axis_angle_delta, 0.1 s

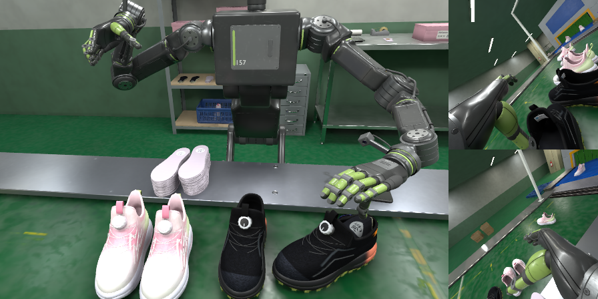R 396 -346 394, 72 56 -41, 60 -80 -5, 96, tips 15 -12 123, 21 106 124, 4 106 125, -13 107 122, -28 104 102. L 662 197 127, 41 -48 -78, -50 60 -63, 96, tips 15 36 106, 21 -130 107, 4 -130 108, -13 -131 104, -31 -124 85. Camera 1147 40 513, -88 -13 -46, -13 99 -3

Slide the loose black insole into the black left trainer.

right position: 0.0 0.0 0.0; rotation: -0.38 -0.89 0.25 0.1
left position: 0.1 0.0 -0.7; rotation: 0.34 0.16 0.93 0.2; thumb: 0.0 0.0 0.0; index: 0.0 0.0 0.0; middle: 0.0 0.0 0.0; ring: 0.0 0.0 0.0; little: 0.0 -0.2 -0.1
